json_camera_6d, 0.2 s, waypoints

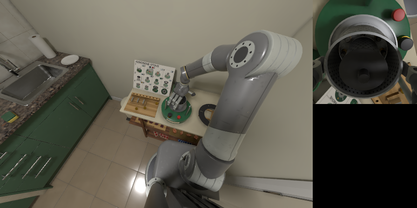R 186 -39 864, -1 56 83, -70 59 -40, 113, tips 0 -72 176, 30 95 176, 0 65 178, -30 97 176. Base. Camera 1709, 0 -54 -84
{"arm": {"position": [0.186, -0.039, 0.864], "rotation": [0.709, 0.591, -0.385, -0.705, 0.585, -0.400], "gripper": 0.113, "thumb": [0.000, -0.072, 0.176], "index": [0.030, 0.095, 0.176], "middle": [0.000, 0.065, 0.178], "ring": [-0.030, 0.097, 0.176]}, "base": [0.000, 0.000, 0.000]}

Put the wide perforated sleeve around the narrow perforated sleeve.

{"arm": {"position": [0.186, -0.040, 0.863], "rotation": [0.710, 0.590, -0.385, -0.705, 0.586, -0.400], "gripper": 0.100, "thumb": [0.000, -0.073, 0.176], "index": [0.030, 0.095, 0.176], "middle": [0.000, 0.066, 0.178], "ring": [-0.030, 0.097, 0.176]}, "base": [0.000, 0.000, 0.000]}
